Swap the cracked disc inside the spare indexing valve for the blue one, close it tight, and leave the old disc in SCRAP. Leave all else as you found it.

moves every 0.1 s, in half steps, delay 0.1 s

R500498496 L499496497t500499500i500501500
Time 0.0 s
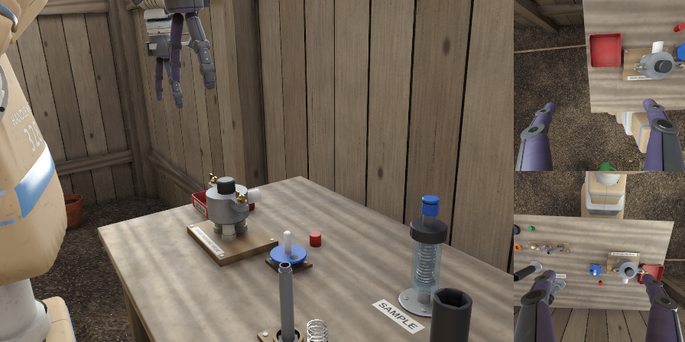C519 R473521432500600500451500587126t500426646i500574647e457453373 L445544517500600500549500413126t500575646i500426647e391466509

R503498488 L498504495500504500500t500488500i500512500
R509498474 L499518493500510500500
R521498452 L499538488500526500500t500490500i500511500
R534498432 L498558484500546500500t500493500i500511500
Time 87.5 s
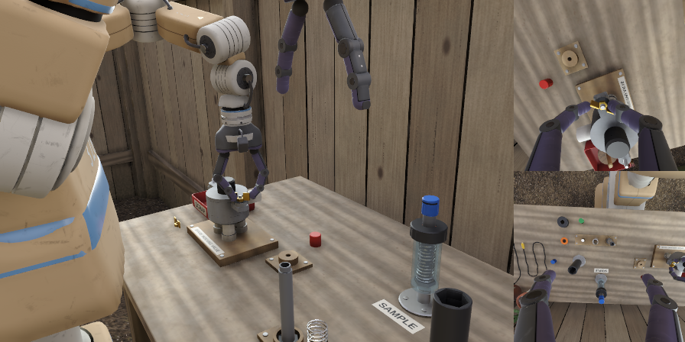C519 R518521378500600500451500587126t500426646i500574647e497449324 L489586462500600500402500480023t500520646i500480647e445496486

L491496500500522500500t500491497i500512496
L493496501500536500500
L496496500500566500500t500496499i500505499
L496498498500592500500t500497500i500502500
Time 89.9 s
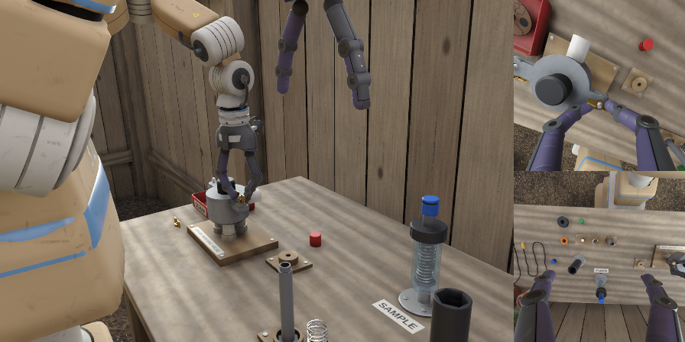C519 R518521379500600500451500587126t500426646i500574647e497449324 L488586462500600500578500437016t500516646i500483646e445486482

L496498498500590500500e502506501
L496498498500564500500
L498498499501536498500
L496498498501514498500
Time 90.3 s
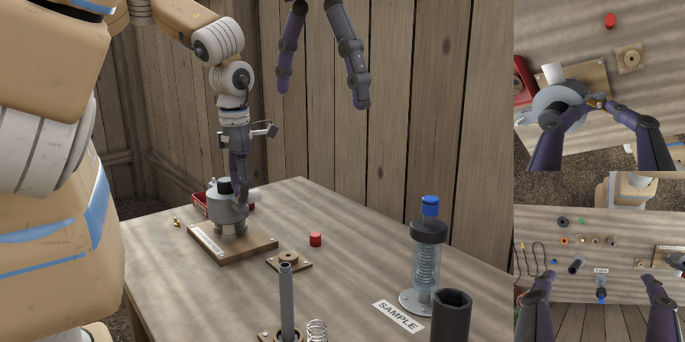C519 R518521379500600500451500587126t500426646i500574647e497449324 L488586462500600500527500404017t500517646i500483646e445487482

hold
hold
L498496499499472502500
L498492499500450500500t500502500i500499500
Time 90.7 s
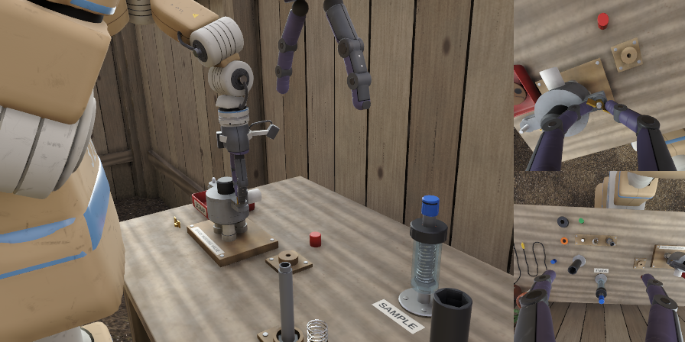C519 R518521379500600500451500587126t500426646i500574647e497449324 L488586462501600500521500402017t500517646i500483646e445486482

L498480499500460500500t500504500i500496500
L496468500500480500500t500505500
L491454505500484500500
L479448513500474500500i500498500
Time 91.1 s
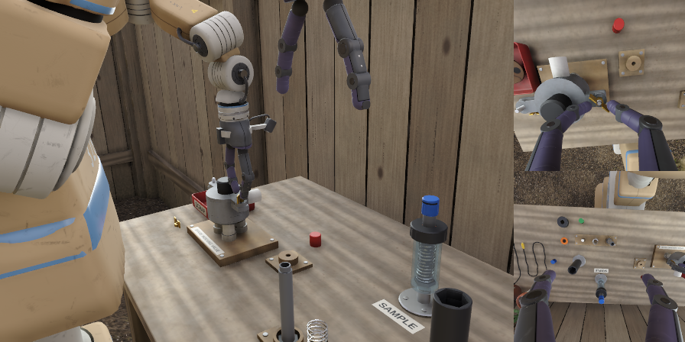C519 R518521379500600500451500587126t500426646i500574647e497449324 L487583462500600500545500410024t500521646i500480646e443486483

L460456531500460500500
L440472546500448500500
L426494559500438500500
L418510567499432502500
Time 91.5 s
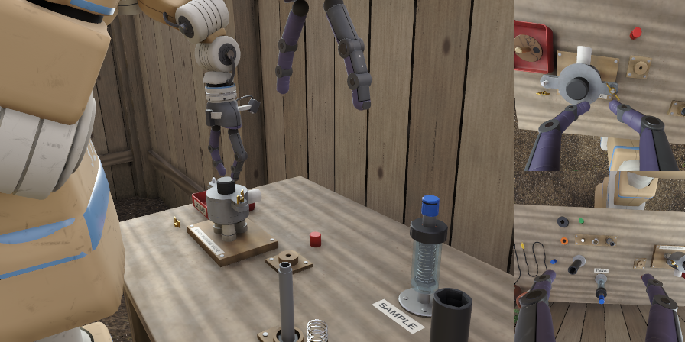C519 R518521378500600500451500587126t500426646i500574647e497449324 L480575468501600500566499425027t500522646i500479647e434481489

L416528568499430502500
L418540567501428503500
L423550560501430503500e438538542
L427560555502428501500
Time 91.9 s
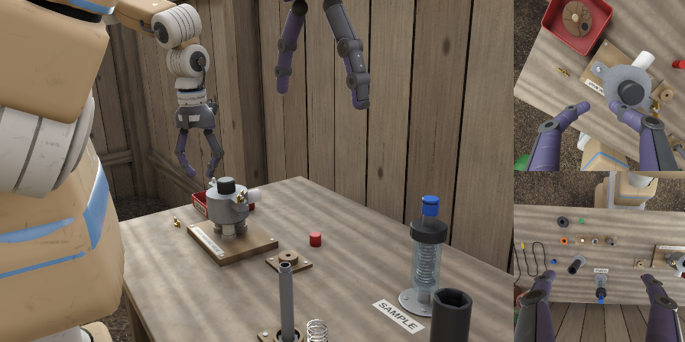C519 R518521379500600500451500587126t500426646i500574647e497450324 L464580482501600500594499466027t500522646i500478647e418487502

L434572550500428500500e443564536
L446576544500430500500e455572528
L459576532502438501500e470570519
L471572522502446501500e484562511
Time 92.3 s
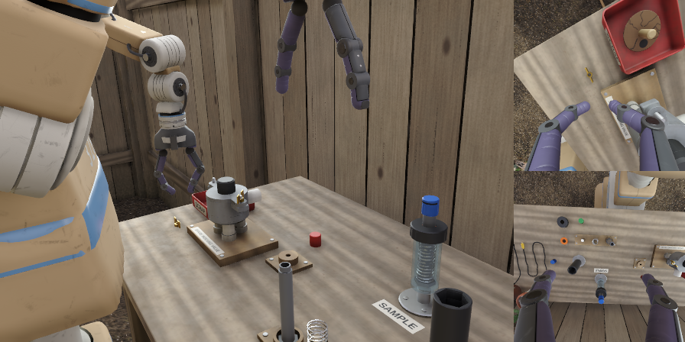C519 R518521379500600500451500587126t500426646i500574647e497449324 L451592492500600499599500511027t500522646i500478647e406499509

L485554509502464501500
L492538503501476498500
L497518497501490498500
L499506497
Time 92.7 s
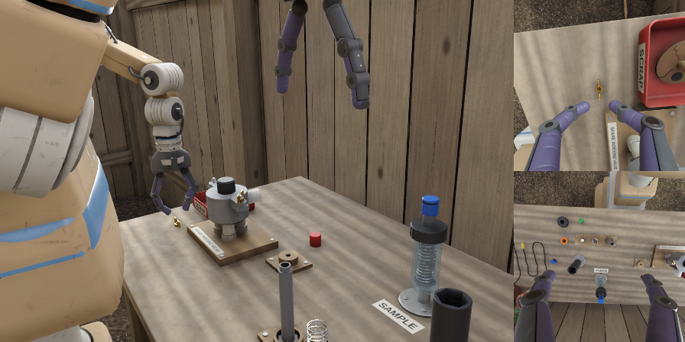C519 R518521379500600500451500587126t500426646i500574647e497450324 L446606496499600500590501543027t500522646i500478647e403508511

hold
hold
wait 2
L500494496
hold
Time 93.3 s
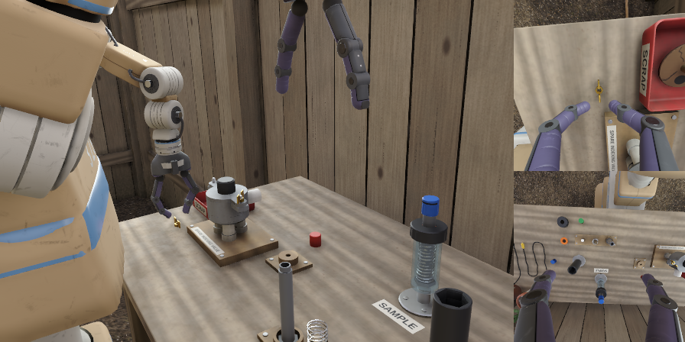C519 R518521379500600500451500587126t500426646i500574647e497450324 L446608496500600500589500546027t500522646i500478647e403509511

hold
hold
L501506498500498500500t500495500i500505500
L500516500500496500500
L500524500500496500500t500495500i500505500
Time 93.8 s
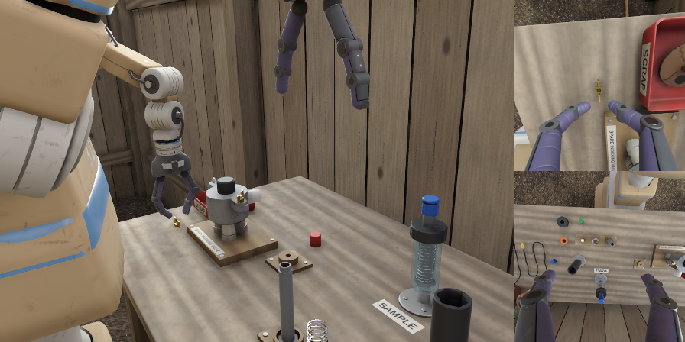C519 R518521379500600500451500587126t500426646i500574647e497450324 L446609496500600500588500547023t500520646i500480647e404509511

L499526497t500495500i500505500
L499522497502498501500t500495500i500505500
L499516497t500495500i500505500
L499508497t500495500i500505500e503516499
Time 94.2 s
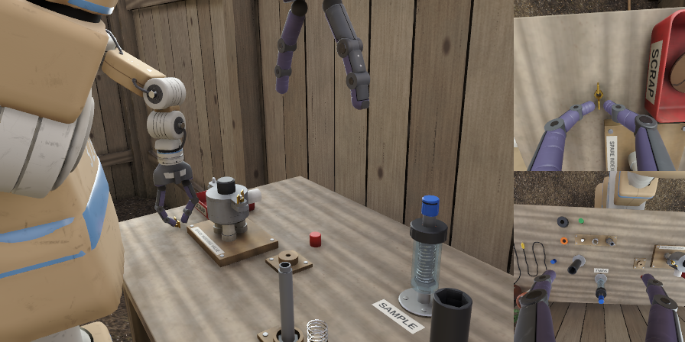C519 R518521379500600500451500587126t500426646i500574647e497450324 L447615496500600500588500548010t500513646i500486647e406512510

L499504497t500495500i500505500e493516501
Lt500495500i500505500e496512500
Lt500495500i500505500
Lt500498499i500504498
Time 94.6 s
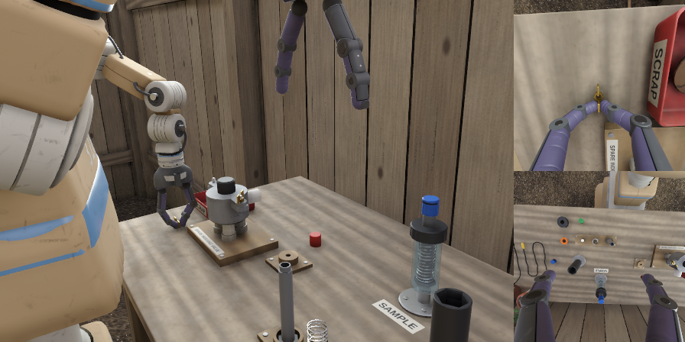C519 R518521379500600500451500587126t500426646i500574647e497449324 L446616496500600500588500548001t500508646i500491647e405515511

Lt500494497i500510495
Lt500490494i500516491
L499496497t500489494i500517491
L499492497t500489495i500517492
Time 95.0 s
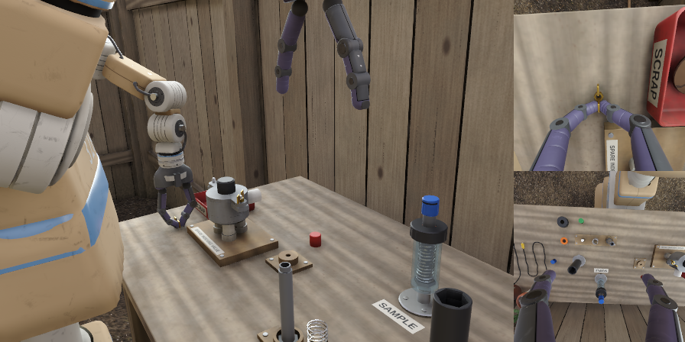C519 R518521379500600500451500587126t500426646i500574647e498449324 L447616496500600500588500548000t500507646i500492646e405515511

L499480497t500489495
L500466496
L504446495500498500500
L511430494
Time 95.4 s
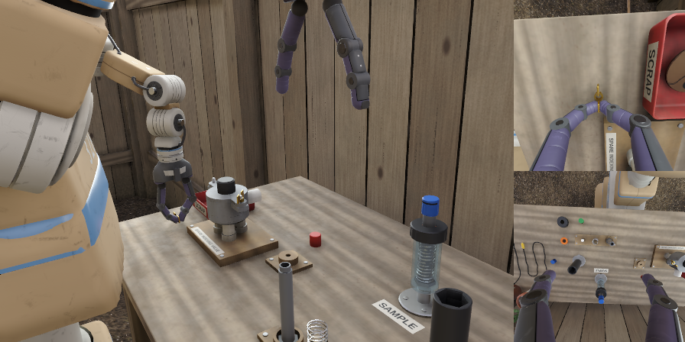C519 R518521379500600500451500587126t500426646i500574647e498449324 L447612496500600500588500548000t500507645i500492646e404513511

L526410490498496499500e511450496
L537404486e524444491
L554402482500496500500e546436481
L564410478499496502500e558430473
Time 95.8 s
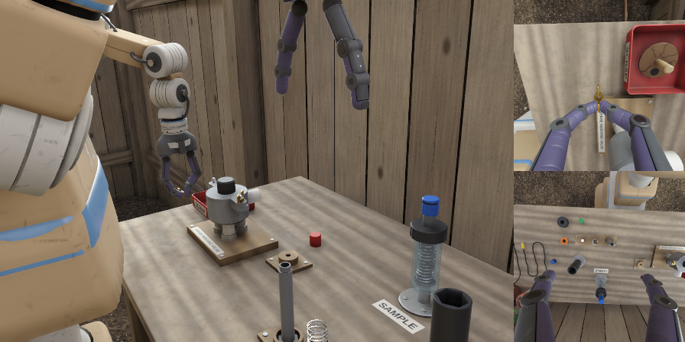C519 R518521379500600500451500587126t500426646i500574647e497449324 L453594495501600500586499551000t500507645i500492646e405504510

L571428477499496502500e568436464
L576440477500496500500
L564466478
L549488482
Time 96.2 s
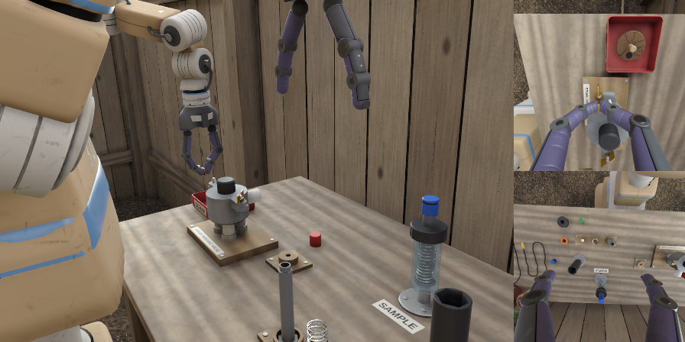C519 R518521379500600500451500587126t500426646i500574647e497449324 L468580491500600500585500553000t500507645i500492646e417492504

L526504490
L511508496
L501508498
hold
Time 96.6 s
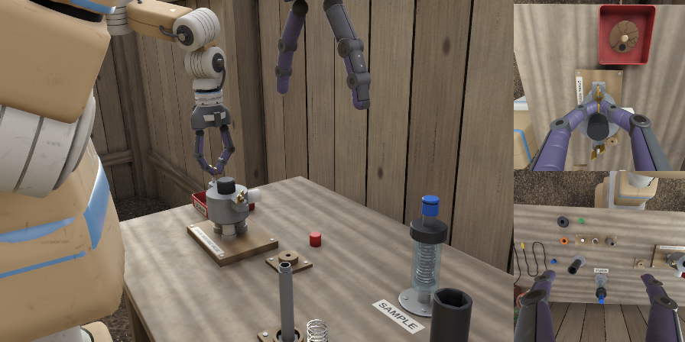C519 R518521379500600500451500587126t500426646i500574647e497449324 L473581489500600499585500553000t500507645i500492646e424492501

hold
hold
L497498497500498500500
L497500497
L497506497501500503500
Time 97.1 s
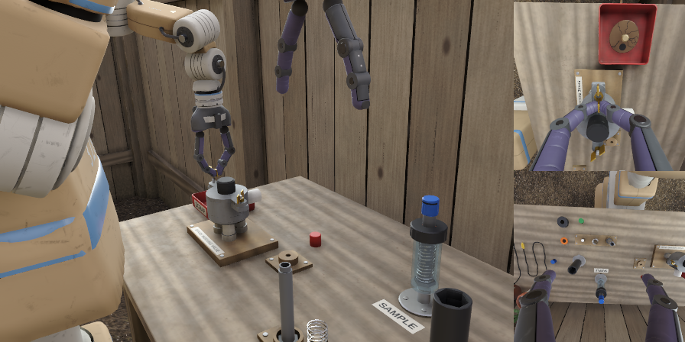C519 R518521379500600500451500587126t500426646i500574647e497449324 L473582489500600499584500554000t500507645i500492646e424492501

L499510497
L499510497
L496508498
L496504498
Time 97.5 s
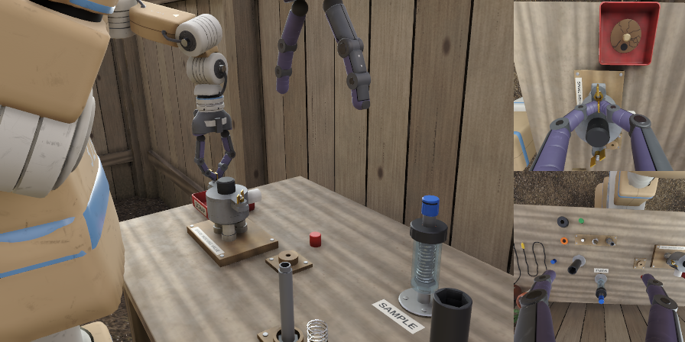C519 R518521379500600500451500587126t500426646i500574647e497449324 L473584489499600500584501554000t500507645i500492646e425493501

hold
hold
hold
L501496498501500498500t500492496i500513494
Lt500497499i500504498
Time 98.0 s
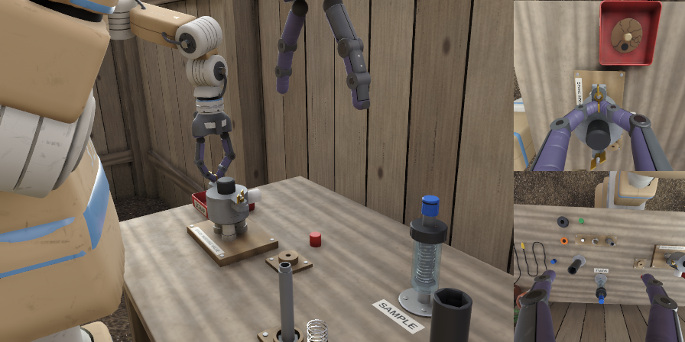C519 R518521379500600500451500587126t500426646i500574647e497449324 L473585489499600500584501554000t500507646i500493646e425494501

Lt500501500i500499500
L502496501501498498500t500503500i500497500
L503496508500492500500t500505500i500496500
L501498518500486500500t500517500i500484499
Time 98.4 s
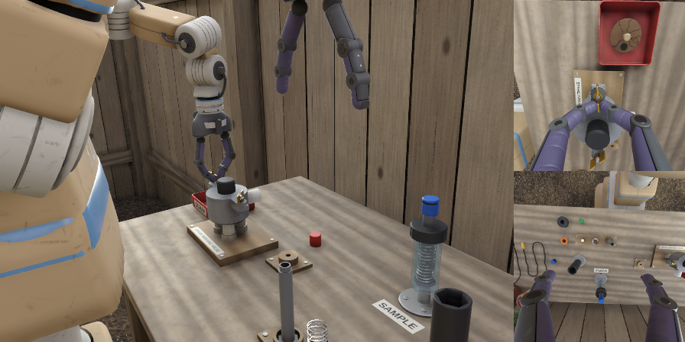C519 R518521379500600500451500587126t500426646i500574647e497449324 L473585489500600500584500554002t500508646i500489647e425494501

L492498527500482500500t500517500i500481498
L485498533500478500500i500482498
L487498536500478500500t500505500i500492500
L495498537500476500500i500501501
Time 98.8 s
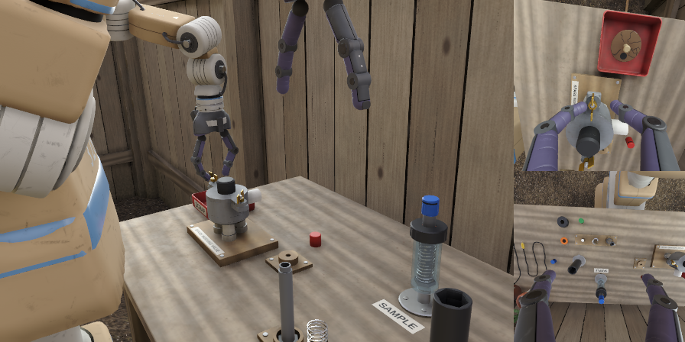C519 R518521379500600500451500587126t500426646i500574647e497449324 L472585495500600500577500564038t500525646i500471646e423495502

L507496534500476500500i500505501
L516496529502476501500
L521496516503476499500
L525498502501476498500i500506499
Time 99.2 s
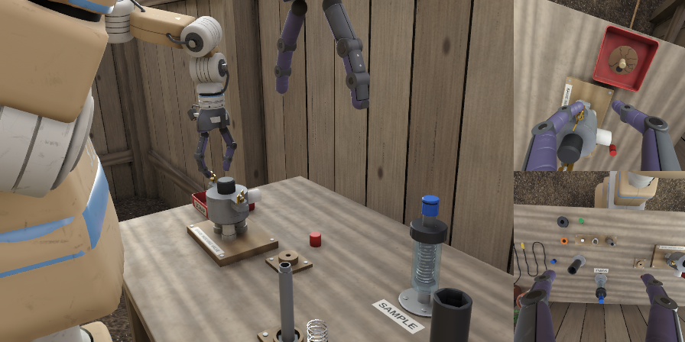C519 R518521379500600500451500587126t500426646i500574647e497449324 L473585502500600499565501576042t500527646i500468647e423496503

L527498483501476498500i500507499
L524496471500476500500i500507499
L514496463500476500500
L503498458500476500500i500501500e512498492
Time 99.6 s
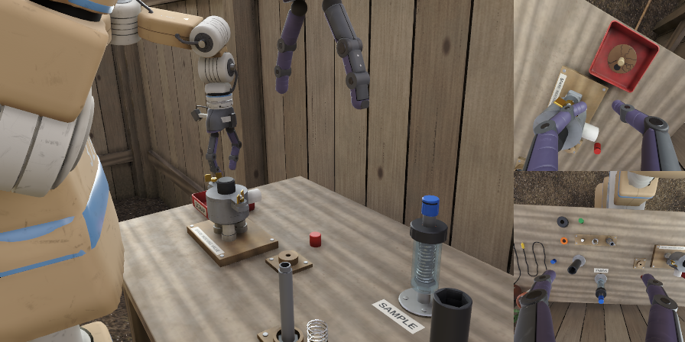C519 R518521379500600500451500587126t500426646i500574647e497449324 L478585501500600500551500586035t500527646i500475646e427497501

L489500460500476500500i500498501e498492499
L478498466500476500500i500495502e490488502
L467500481500476500500i500493502
L463498495500476500500i500493502
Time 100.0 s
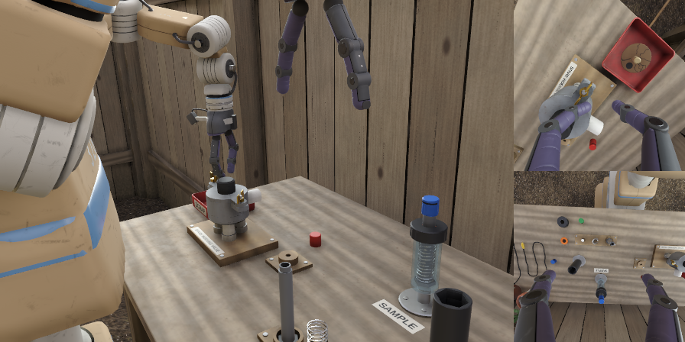C519 R518521379500600500451500587126t500426646i500574647e497449324 L478585495500600500538500593030t500527646i500480645e427495500

L459498508500476500500i500493501
L460498517500476500500i500494501
L464498523500478500500
L471498531502476501500
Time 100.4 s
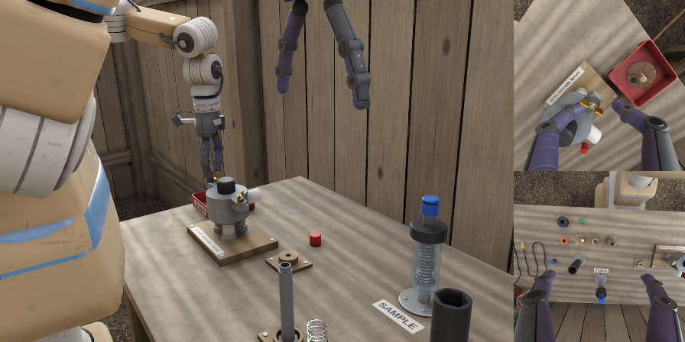C519 R518521379500600500451500587126t500426646i500574647e497449324 L470585495501600500519500598039t500527646i500471647e420496504

L482498536502476501500i500502499
L495498535499476502500i500505499
L511498525500476500500i500507498
L523498512500476500500i500508498
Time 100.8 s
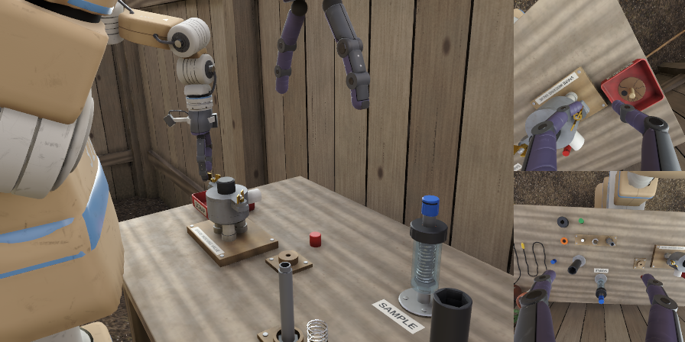C519 R518521379500600500451500587126t500426646i500574647e497450324 L466585501500600500504500600044t500527646i500466648e416497506

L531496498500478500500i500509498
L534496487500478500500i500508499
L531496474503476499500
L522498466503476499500e526492485
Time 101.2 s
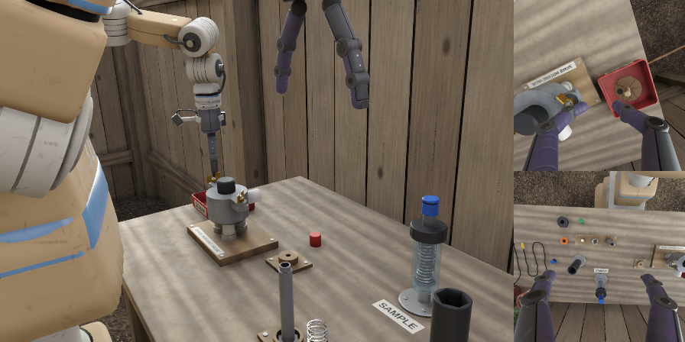C519 R517521379500600500451500587126t500426646i500574647e497450324 L471585503500600499485501599033t500527646i500477645e421497504

L509498460501476498500i500497501e516488489
L494498458500476500500i500494502e507490494
L478498466500476500500i500493502
L466498478500476500500i500492502
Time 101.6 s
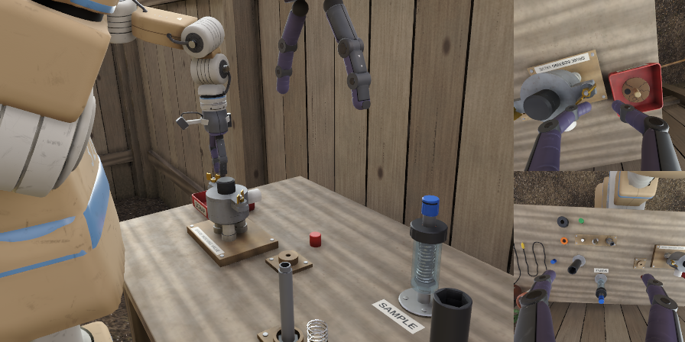C519 R518521379500600500451500587126t500426646i500574647e497449324 L474585497500600500468500595031t500527646i500480645e424496502

L460498487500476500500i500493501
L456498491500476500500i500494501e471496511
L456498500499476502500e469490510
L459498513499476502500e473490508
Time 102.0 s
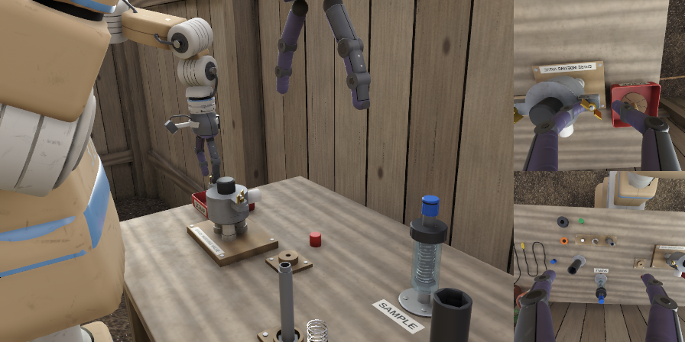C519 R518521379500600500451500587126t500426646i500574647e497449324 L467585494501600500452500588040t500527646i500470647e418496505

L469498521499476502500i500503499e476502509
L480498526500478500500i500505499e482506507
L498498525500478500500i500507499
L514498522500476500500i500509498
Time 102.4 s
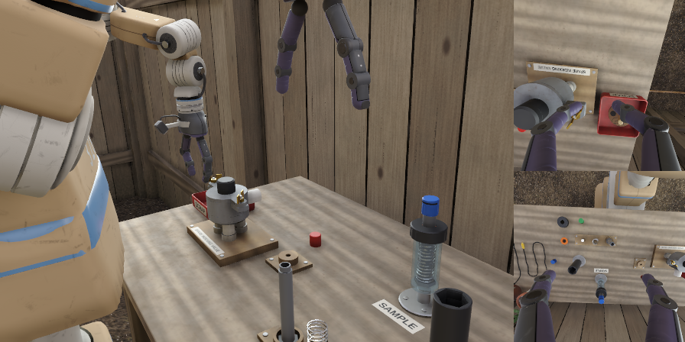C519 R518521379500600500451500587126t500426646i500574647e497449324 L461585498500600500438501578044t500527646i500466648e412495507

L528496515502476501500i500510498
L538496508503476499500i500508499
L539498495500476500500i500503500
L535500480500474500500i500499501
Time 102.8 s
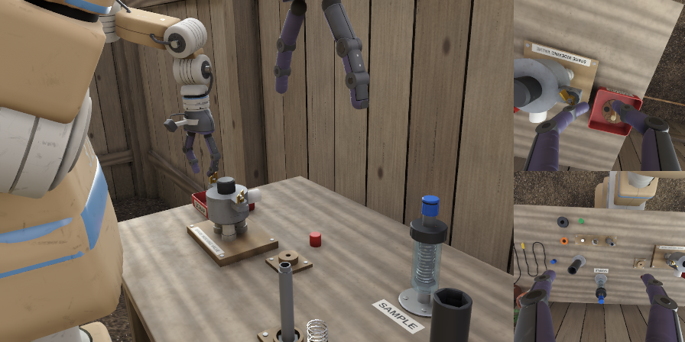C519 R517521379500600500451500587126t500426646i500574647e497450324 L465585501500600500426500567032t500527646i500478645e415496506

L524498469500476500500i500495501
L512498464503476499500i500493502
L494498460502476501500i500492502
L480498461500476500500i500493502
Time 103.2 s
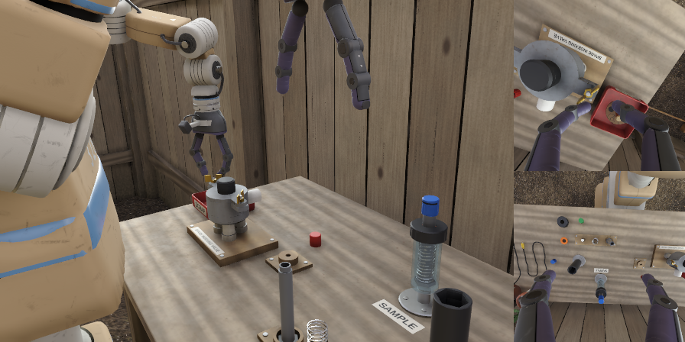C519 R518521379500600500451500587126t500426646i500574647e497450324 L470585497500600500415500553032t500527646i500479645e421496504

L472496464498476499500i500494501e488492503
L468496468498476499500i500495501e486484502
L461498479500478500500i500498500e481486505
L459498489500478500500e476502509
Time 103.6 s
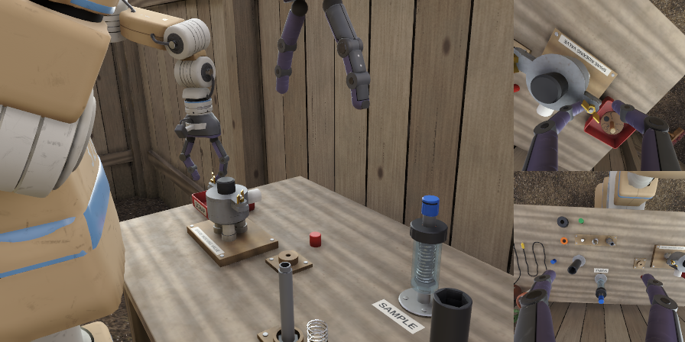C519 R518521379500600500451500587126t500426646i500574647e497449324 L466585490500600500407500537041t500527646i500469648e418495505

L463498504499476502500i500504499e473506512
L472498514499476502500i500506499
L487498525500476500500i500508498
L502498529500476500500i500509498
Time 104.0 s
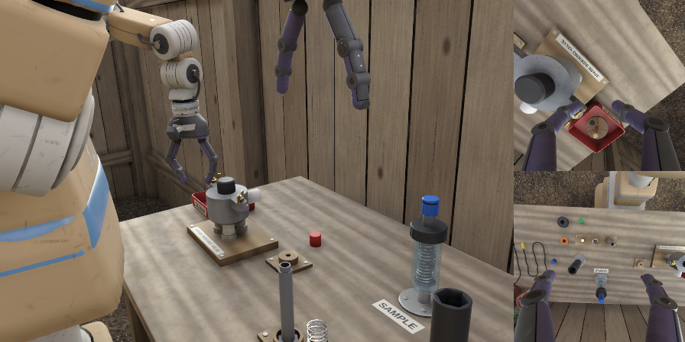C519 R518521379500600500451500587126t500426646i500574647e497449324 L459586490500600500402500521044t500527646i500466648e412495507

L515498531500476500500i500509498
L525498527502476501500i500506499
L535498515502476501500
L539500502502476501500i500497501
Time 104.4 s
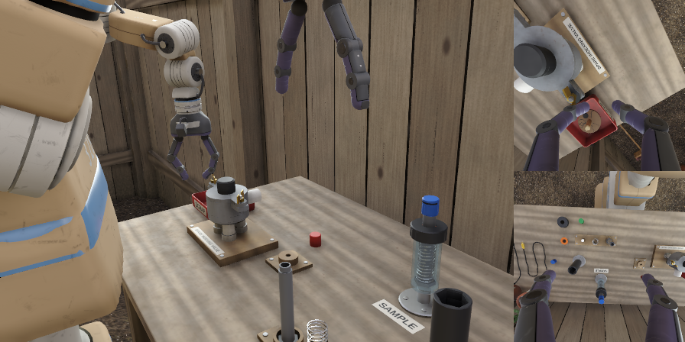C519 R517521379500600500451500587126t500426646i500574647e497449324 L461585496500600500400500504031t500527646i500479645e413496507

L532500486500476500500i500494502
L524498476500476500500i500493502
L511496470501480498500i500492502
L502496470501484498500i500493502
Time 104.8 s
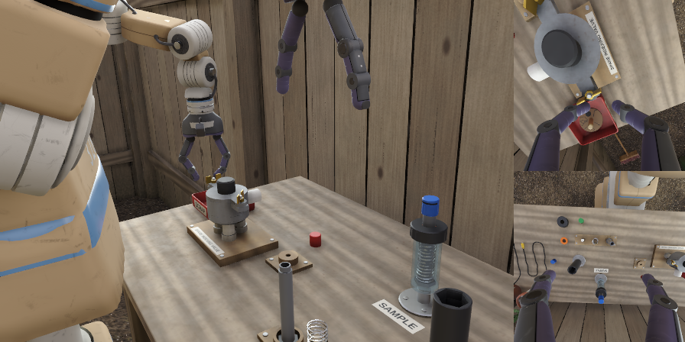C519 R518521379500600500451500587126t500426646i500574647e497449324 L467586495500600500401500487033t500527646i500478646e419497505

L499496482
L502496495500498500500i500496501
hold
L501498498
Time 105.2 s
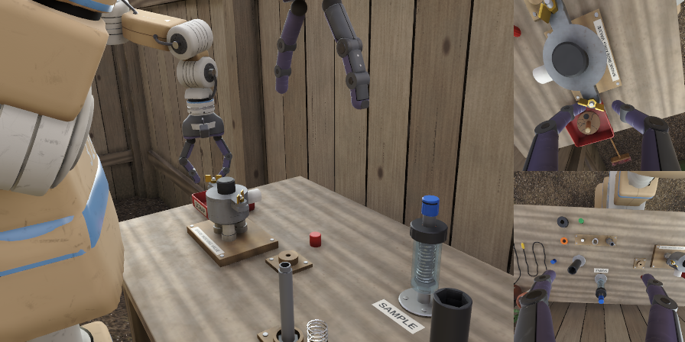C519 R518521379500600500451500587126t500426646i500574647e497449324 L468586492500600500402500479039t500527646i500472647e420497504

Li500501499
Li500502499
hold
Li500502500
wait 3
L501496498t500495500i500506500
L503496497
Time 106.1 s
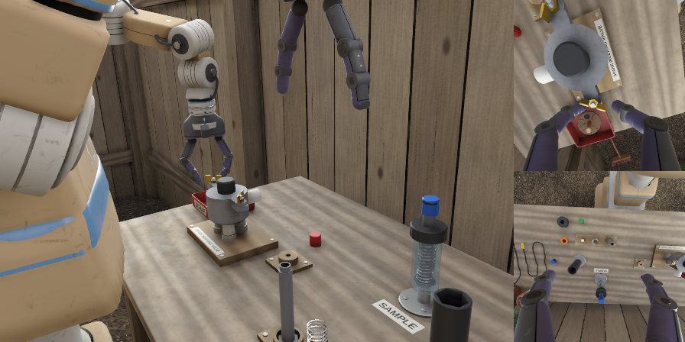C519 R518521379500600500451500587126t500426646i500574647e497449324 L468586492500600500402500480038t500527646i500473647e420497504

L505498498t500495500i500506500
L506498496t500495500i500506499
L504498495500506500500t500498500i500503499
L504496495500512500500t500497499i500506498
